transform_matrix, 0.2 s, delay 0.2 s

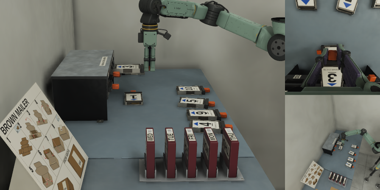R 762 126 150, 1 0 -100, -26 96 -1, 23. Base. Camera 412 1647 549, 23 -92 -32, -97 -24 0
matrix: -0.965 -0.263 0.013 0.762 -0.263 0.965 -0.004 0.126 -0.011 -0.008 -1.000 0.150; gripper: 0.023
base: 0.000 0.000 0.000

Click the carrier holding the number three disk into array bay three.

matrix: -0.965 -0.263 0.019 0.788 -0.263 0.965 -0.003 0.132 -0.018 -0.008 -1.000 0.150; gripper: 0.012
